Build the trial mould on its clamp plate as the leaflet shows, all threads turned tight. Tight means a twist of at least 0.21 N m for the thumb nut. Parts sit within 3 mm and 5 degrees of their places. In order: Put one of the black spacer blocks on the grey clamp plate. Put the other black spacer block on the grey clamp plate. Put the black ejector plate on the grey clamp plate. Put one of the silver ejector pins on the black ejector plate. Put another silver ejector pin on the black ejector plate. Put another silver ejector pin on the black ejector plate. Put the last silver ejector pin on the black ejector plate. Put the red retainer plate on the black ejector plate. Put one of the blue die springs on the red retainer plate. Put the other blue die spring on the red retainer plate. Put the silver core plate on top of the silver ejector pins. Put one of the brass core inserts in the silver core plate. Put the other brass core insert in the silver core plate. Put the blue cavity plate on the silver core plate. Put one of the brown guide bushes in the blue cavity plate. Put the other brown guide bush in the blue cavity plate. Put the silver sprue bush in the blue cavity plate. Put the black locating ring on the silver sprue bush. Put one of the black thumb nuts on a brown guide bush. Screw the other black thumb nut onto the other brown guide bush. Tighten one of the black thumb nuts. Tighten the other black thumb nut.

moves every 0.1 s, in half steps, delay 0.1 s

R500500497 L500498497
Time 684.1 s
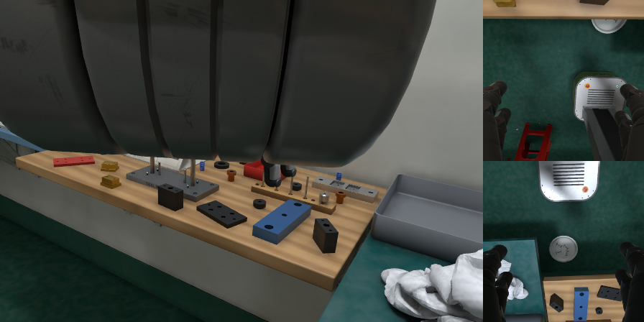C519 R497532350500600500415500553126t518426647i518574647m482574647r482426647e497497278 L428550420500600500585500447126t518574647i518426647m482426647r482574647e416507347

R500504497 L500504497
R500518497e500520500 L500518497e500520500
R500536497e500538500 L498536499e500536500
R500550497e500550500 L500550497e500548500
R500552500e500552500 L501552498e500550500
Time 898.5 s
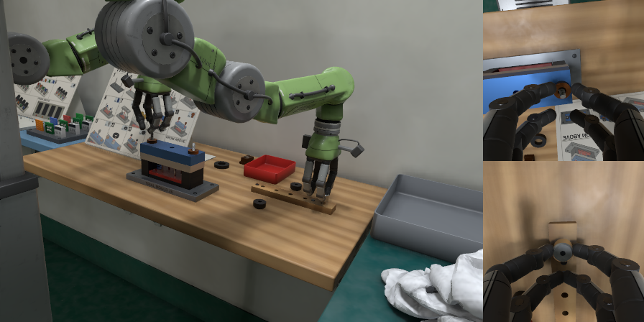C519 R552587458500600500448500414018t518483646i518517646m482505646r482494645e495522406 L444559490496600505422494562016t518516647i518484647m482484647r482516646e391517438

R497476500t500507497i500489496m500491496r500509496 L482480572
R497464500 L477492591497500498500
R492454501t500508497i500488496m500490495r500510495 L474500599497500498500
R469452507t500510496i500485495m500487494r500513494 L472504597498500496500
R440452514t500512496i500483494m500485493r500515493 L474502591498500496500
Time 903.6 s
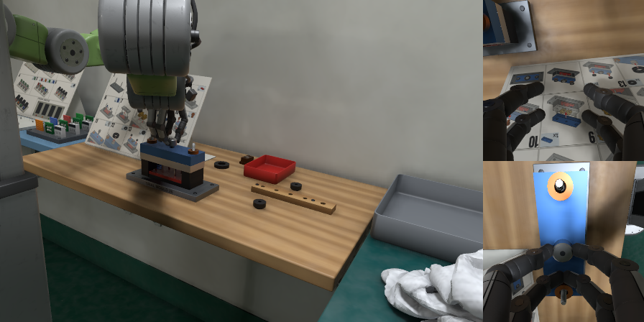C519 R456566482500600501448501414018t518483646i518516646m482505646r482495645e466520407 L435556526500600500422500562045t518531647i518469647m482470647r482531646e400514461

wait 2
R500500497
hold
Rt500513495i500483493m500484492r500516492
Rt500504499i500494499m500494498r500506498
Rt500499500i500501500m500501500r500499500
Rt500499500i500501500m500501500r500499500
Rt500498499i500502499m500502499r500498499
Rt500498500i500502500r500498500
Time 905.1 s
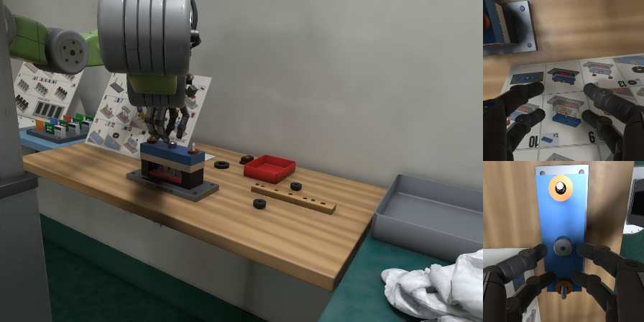C519 R456562482500600502448501414033t518475647i518524646m482519646r482481646e466519407 L435556526500600500422500562045t518531647i518469647m482470647r482531646e400514461

R541470499500494500500i500498500m500502500r500498500
R544486499500492500500 L504498495
R543498501500492500500m500501500 L517492485
R541500499500492500500 L535486472
R544502499500492500500 L557478456
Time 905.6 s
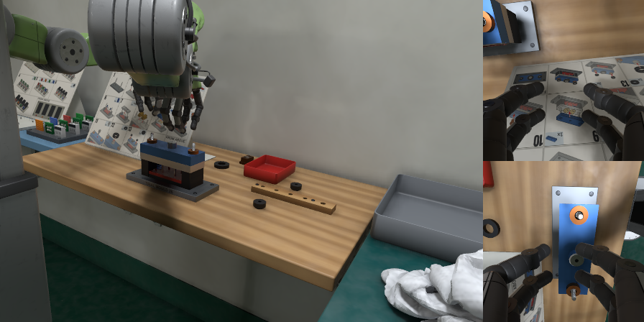C519 R466557483500600502454501411028t518478647i518522647m482522646r482478647e468515408 L437555525500600500422500562045t518531647i518469647m482470647r482531646e400514460

R547502499500492500500 L573472446
R541504499500492500500 L575472450
R537506498500494497500 L567476463
R548514500500492497500 L548482477
R570522501500486500500 L534488486
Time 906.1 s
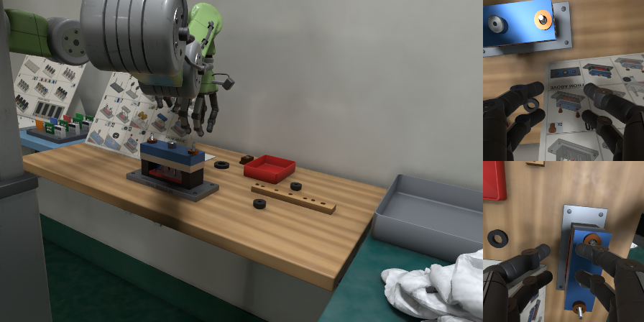C519 R477558483500600501460501408028t518478647i518522647m482522646r482478647e471514408 L455549514500600500422500562045t518531647i518469647m482470647r482531646e406509458

R592528503500482500500 L536486490
R603532502500480500500 L549482490
R608532501501480498500 L560478491
R610534500501480498500 L561478494
R608534501500480497500 L548482497
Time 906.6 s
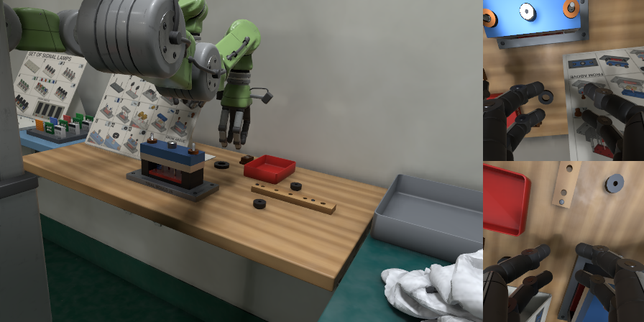C519 R502566484499600500475500403028t518478647i518522647m482522646r482478647e478515411 L467545512500600500422500562045t518531647i518469647m482470647r482531646e412504460

R607532503500480497500 L536486500
R607532503501480498500 L535486504
R607532503501480498500 L542484505
R604536503501482498500 L539486505
R597542502500484497500 L529490505
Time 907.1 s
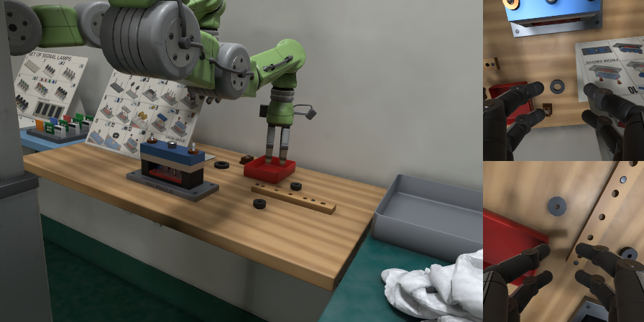C519 R530575485499600500493500400028t518478647i518522647m482522646r482478647e490515418 L478542513500600500422500562045t518531647i518469647m482470647r482531646e421499464

R570546501 L522494504
R541544499 L521496506
R516528500502500497500 L518500506
L517504508
L515518510
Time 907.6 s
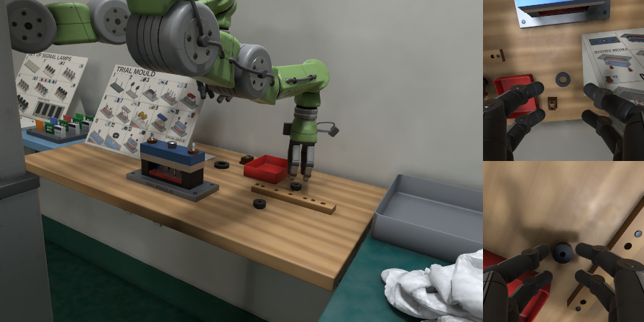C519 R544585486500600500499500400028t518478647i518522647m482522646r482478647e499515423 L484541515500600500421500562045t518531647i518469647m482470647r482531646e426497467

L515536510
L518564509
L520586510
L520600513
L520606513
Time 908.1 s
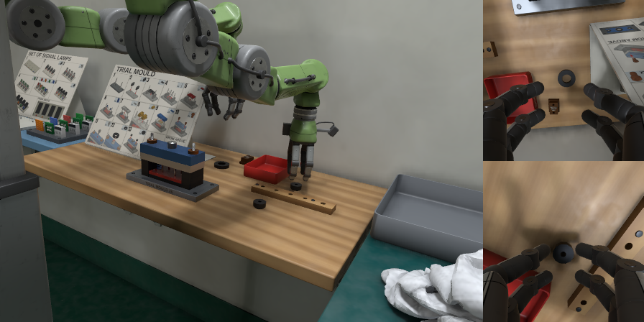C519 R544585485500600500499500400028t518478647i518522647m482522646r482478647e498515423 L490556518499600499422500562045t518531647i518469647m482470647r482531646e430501469

L519606512
L515600510
L509586507
L502566504
L491536505
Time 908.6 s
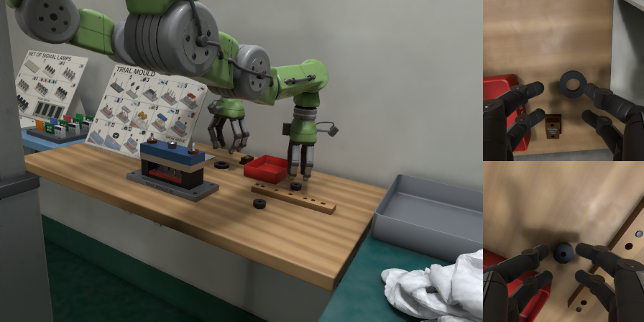C519 R544585486500600500499500400028t518478647i518522647m482522646r482478647e498515423 L494581521499600499422500562045t518531647i518469647m482470647r482531646e434508473

L481512508
L480502510
L485504506
L490504503
hold
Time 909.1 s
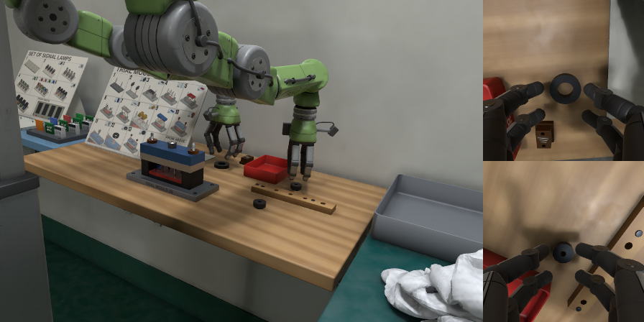C519 R544585485500600500499500400028t518478647i518522647m482522646r482478647e498515423 L491585523500600500421500562045t518531647i518469647m482470647r482531646e433510473

hold
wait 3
L496498499
R496498499
L496498499
hold
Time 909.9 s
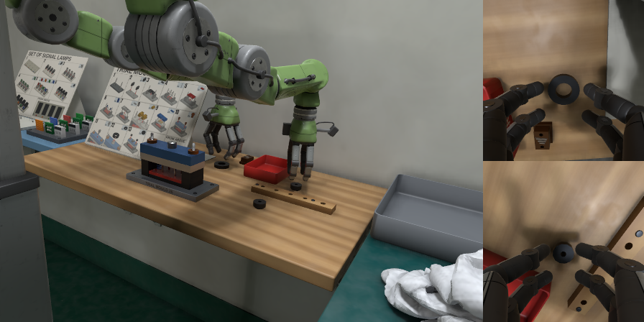C519 R544585486500600500499500400028t518478647i518522647m482522646r482478647e498515423 L491585523500600500421500562045t518531647i518469647m482470647r482531646e432511473

hold
hold
Rt500505500i500495500m500495500r500505500 L497510498
L497524498
Rt500502500i500498500m500499500r500502500 L496530499
Rt500508497i500488496m500489496r500511496 L497526500
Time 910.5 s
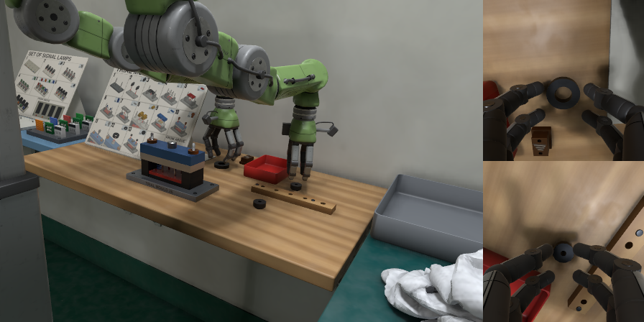C519 R543585486500600500499500400020t518482647i518518647m482518647r482482647e498515423 L490589523500600500421500562045t518531647i518469647m482470647r482531646e432511473

Rt500501500i500499500m500499500r500501500 L498522499
Rt500507498i500490497m500490497r500510497 L497520498
Rt500497502i500504502m500504502r500496502 L497512498
Rt500498501
Lm500499500
